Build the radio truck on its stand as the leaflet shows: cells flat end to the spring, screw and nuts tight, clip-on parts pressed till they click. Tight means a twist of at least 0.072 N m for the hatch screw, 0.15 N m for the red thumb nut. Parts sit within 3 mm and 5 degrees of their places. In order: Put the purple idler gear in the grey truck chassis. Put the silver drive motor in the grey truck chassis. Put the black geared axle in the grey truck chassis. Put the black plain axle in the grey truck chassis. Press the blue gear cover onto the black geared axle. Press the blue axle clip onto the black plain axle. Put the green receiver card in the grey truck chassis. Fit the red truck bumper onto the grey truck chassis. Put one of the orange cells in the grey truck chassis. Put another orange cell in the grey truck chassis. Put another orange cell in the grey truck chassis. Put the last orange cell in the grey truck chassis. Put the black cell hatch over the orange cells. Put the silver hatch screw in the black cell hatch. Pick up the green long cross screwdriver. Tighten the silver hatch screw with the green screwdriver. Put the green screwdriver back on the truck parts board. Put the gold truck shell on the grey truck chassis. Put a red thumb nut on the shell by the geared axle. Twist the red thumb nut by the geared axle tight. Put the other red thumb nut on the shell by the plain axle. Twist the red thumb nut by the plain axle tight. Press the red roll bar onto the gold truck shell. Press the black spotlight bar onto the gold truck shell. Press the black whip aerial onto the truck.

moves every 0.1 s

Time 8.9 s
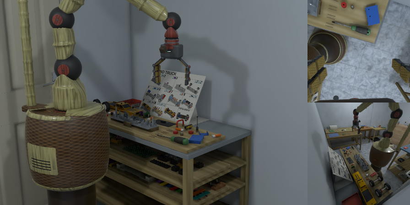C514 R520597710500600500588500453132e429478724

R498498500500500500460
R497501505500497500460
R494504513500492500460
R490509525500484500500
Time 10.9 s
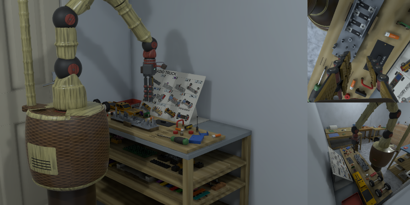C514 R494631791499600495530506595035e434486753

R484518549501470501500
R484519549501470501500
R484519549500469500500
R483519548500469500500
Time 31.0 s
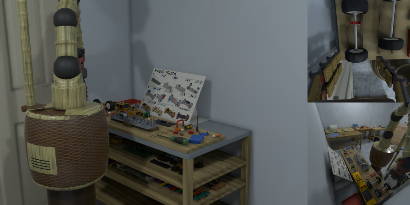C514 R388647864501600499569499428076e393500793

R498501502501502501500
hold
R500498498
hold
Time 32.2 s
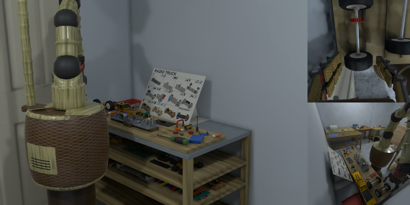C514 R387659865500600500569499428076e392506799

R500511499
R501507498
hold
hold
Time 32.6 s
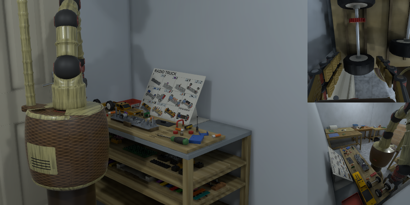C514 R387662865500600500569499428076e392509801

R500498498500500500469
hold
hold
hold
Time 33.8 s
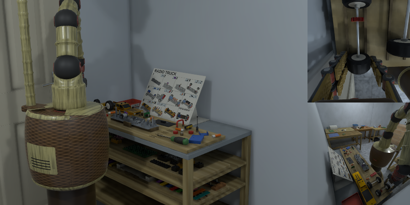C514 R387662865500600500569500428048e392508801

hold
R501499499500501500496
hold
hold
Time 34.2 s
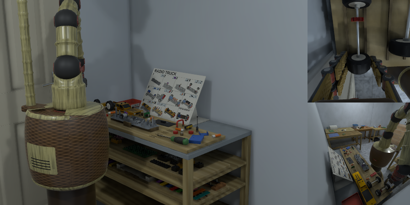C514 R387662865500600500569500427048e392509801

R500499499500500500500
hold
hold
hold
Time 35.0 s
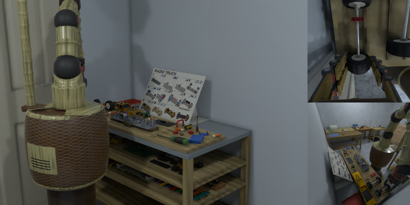C514 R387662865500600500569499427048e392509801

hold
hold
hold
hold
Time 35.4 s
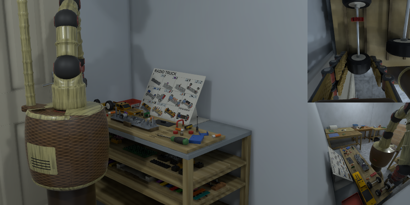C514 R387662865500600500569499427048e392509801

hold
R501490498
R501480498
R503465497
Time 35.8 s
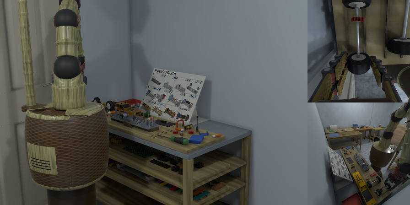C514 R387657864500600500569500427048e392506799

R505456493
R513454486
R522460477500500499500
R530475468500500499500
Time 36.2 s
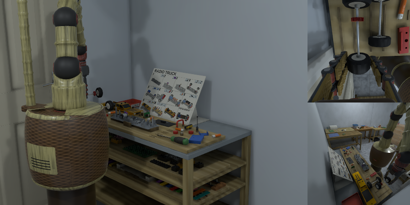C514 R393640858500600501569500427048e396495787

R535489464
R537500461500500499500
R537504461501500498500
R537505461
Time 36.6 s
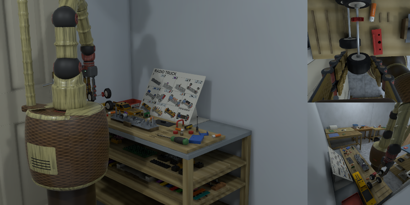C514 R409641842501600502569501427048e402490776

R537505460
R537504460501500498500
R537504460
R537505460
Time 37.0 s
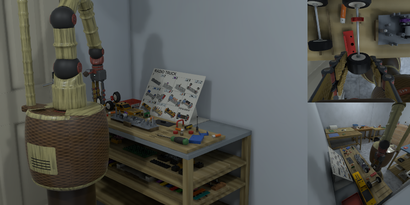C514 R424643826502600503569501427048e407487767

R537507461500500498500
R535512463
R531517467501500498500
R522520477
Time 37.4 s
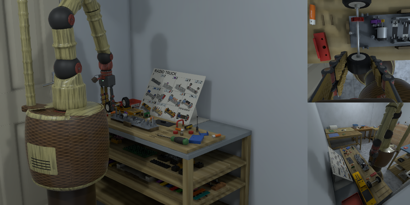C514 R437649812503600504569501427048e414488763

R512520486
R505512494
R501504498
hold
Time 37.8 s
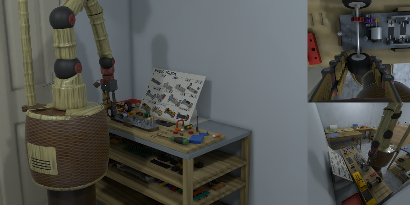C514 R439654810504600504569500427048e417491766

hold
hold
hold
R501505499501499500500
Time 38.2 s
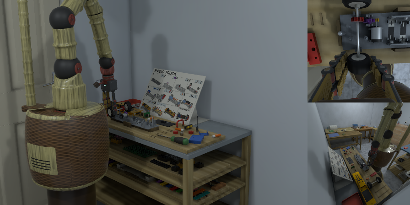C514 R439654810504600504569500427048e417491766

R500511498
R500512498501499500500
R500507499
R501502499
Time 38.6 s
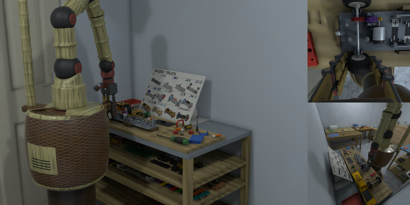C514 R439659810504600505570501428048e418493769

R502499500500500500500
R502498500498500501500
R501500499497500503500
R500502499497500503500
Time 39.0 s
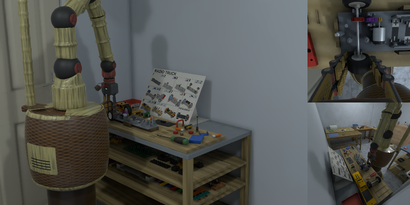C514 R440659811502600502570500428048e420494771

R500504499498500502500
hold
R500500498
hold
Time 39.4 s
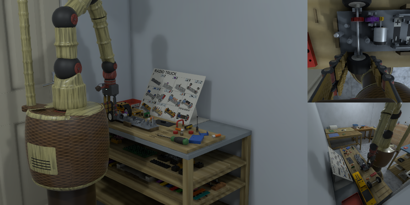C514 R440660811500600501570500428048e421495773

hold
hold
hold
hold
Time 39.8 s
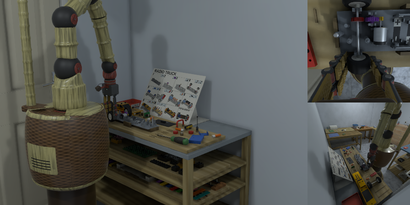C514 R440660811500600501570500428048e421495773

R500499499500500501524
hold
hold
hold
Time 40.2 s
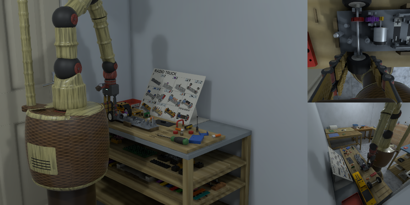C514 R440660811499600500570501428048e421495773

hold
hold
hold
hold
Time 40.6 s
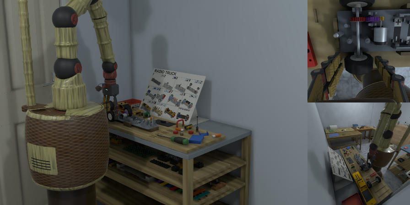C514 R439661811500600500570501428071e421495773

hold
hold
hold
hold
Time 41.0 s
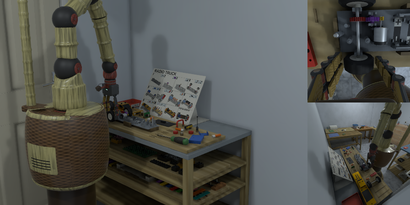C514 R439661811500600500570501428072e421495773

hold
hold
R500491498
R501482498
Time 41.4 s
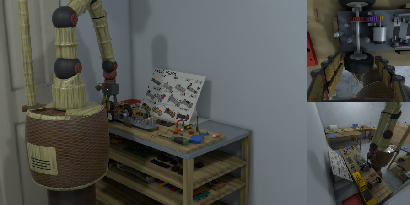C514 R439660810499600500570501428072e421495772

R501476499
R500475500
R496475503
R492475508500500500504
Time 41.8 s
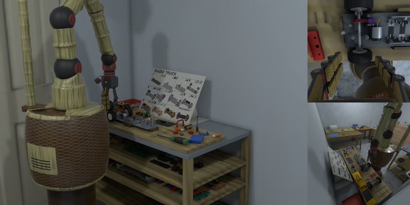C514 R439650811500600501570501428072e417489765

R481481520
R470489530
R464496537
R462499538500501500500
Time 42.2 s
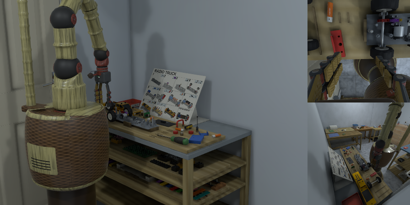C514 R426645824501600500570500428076e411488768

R463500538
R463500537
R464501536
R465501535
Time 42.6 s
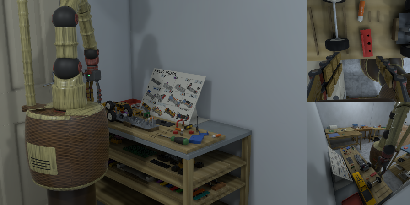C514 R413645838501600500569499428076e405491777

R472503528
R480504520
R490503509
hold
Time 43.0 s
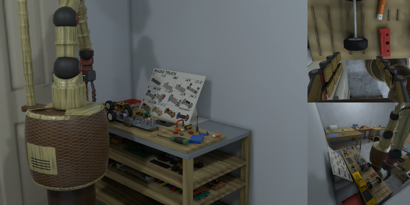C514 R404647847501600500569499428076e401494784

hold
hold
hold
hold
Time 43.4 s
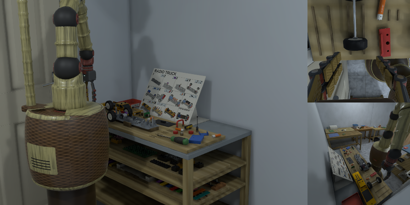C514 R404647847500600501569500428076e401494783

hold
hold
R506498504500501500500
R511498510
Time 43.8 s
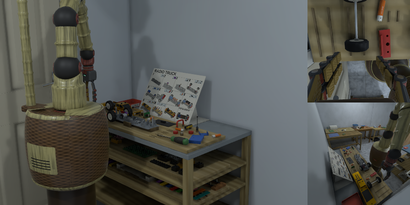C514 R405647849500600501569500427076e401494784

R514498513500501500500
R512499511500501500500
R507498506500501500500
hold
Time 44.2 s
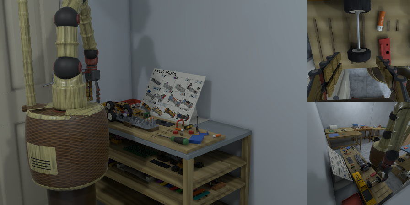C514 R409647853500600500568500426076e403496787

hold
hold
hold
hold
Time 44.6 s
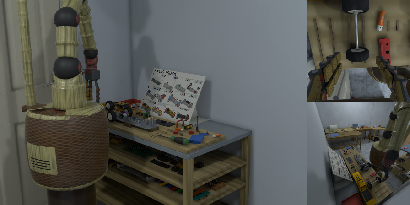C514 R409647853500600500568500426076e403496787

hold
R500507499
R500515500
R499519500
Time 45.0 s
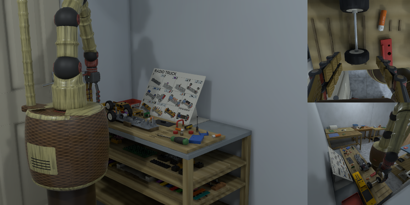C514 R409652853500600500568500426076e403498789

R499517501
R500516498
R501515498
R501513499
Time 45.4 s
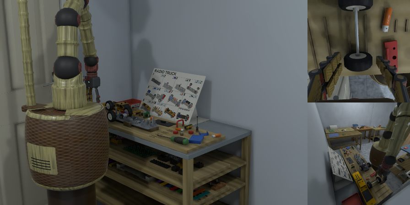C514 R409659853500600500568500426076e404502794

R500512499
R500506499
R500501498
hold
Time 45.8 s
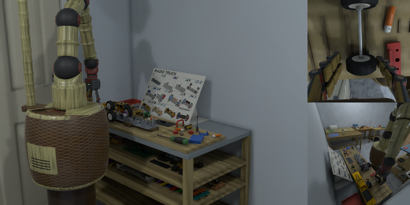C514 R408662854500600500568500426076e404504796

R500498498500500500469
hold
hold
hold
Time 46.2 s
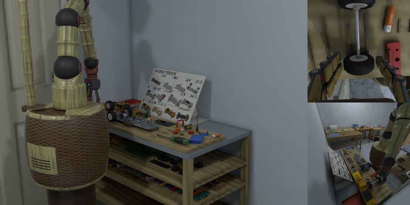C514 R408662854500600500568500426075e404504796

hold
R501499498
hold
hold
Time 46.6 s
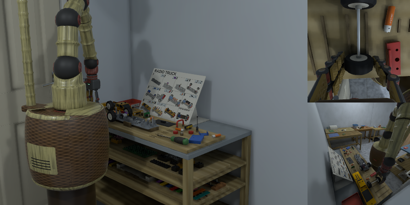C514 R408662854500600500568500427059e404504796

hold
hold
hold
hold
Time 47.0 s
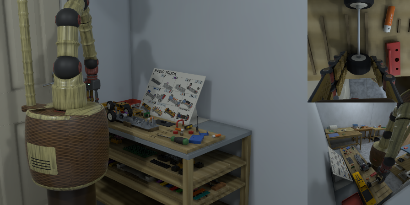C514 R409662853500600500568500427050e404504796

hold
hold
R500489499500500500495
R501478498
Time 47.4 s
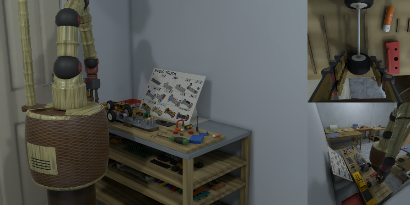C514 R408660853500600500568500427048e404504795

R503463496
R507455491
R515455482
R524463471500500499500
